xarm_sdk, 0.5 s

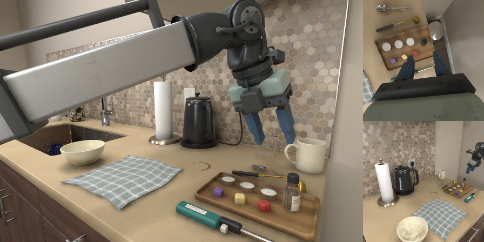R 961 186 183, 41 8 -91, 60 -77 21, 49. Camera 724 -178 291, 14 97 -19, 99 -14 -2
arm.set_servo_cartesian([961.3, 186.5, 183.4, 167.2, -21.6, 42.8])
arm.set_gripper_position(439)

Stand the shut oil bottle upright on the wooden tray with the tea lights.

finish()
